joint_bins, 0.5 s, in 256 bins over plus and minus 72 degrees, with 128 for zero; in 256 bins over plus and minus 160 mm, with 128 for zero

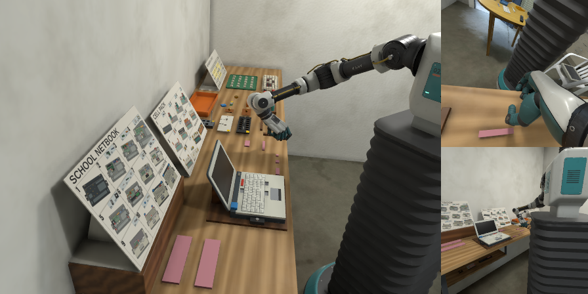R joints -10 60 73 82 -107 -128, 154 -565 63, -22 -12 -97, -47 88 0, 22, tips 16 21 107, 17 72 108, 7 43 74, -10 40 66, -22 39 59. Torso joints 450. Base. Camera 1142 456 810, -47 -73 -50, -85 53 3

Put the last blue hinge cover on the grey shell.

128 128 128 128 128 128 58 128 128 128 128 128 128 128 128 128 128 128 128 128 128 128 128 79 86 135
